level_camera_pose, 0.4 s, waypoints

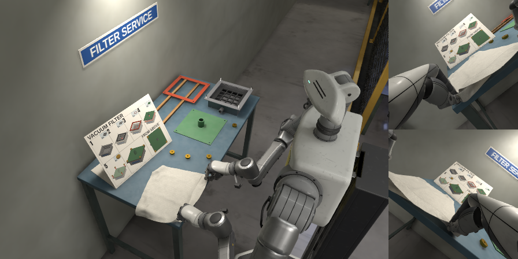R 71 1216 965, -38 91 15, -85 -41 34, 0, tips 18 45 135, 18 59 137, 7 48 68, -11 47 60. L -44 1217 746, -34 91 22, 76 41 -51, 0, tips 17 -41 135, 19 -55 136, 7 -48 68, -11 -47 60. Base. Camera 1250, 0 68 74, 100 0 0
R518804491462591515415459534000t500500500i500500500m500500500r500500500 L489804437466591522576541449000t500500500i500500500m500500500r500500500 B500500500

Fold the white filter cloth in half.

R519806490462591515415459534000t504533484i506465482 L490806436465591523576542450000t505465485i505532484r500501500 B501500500
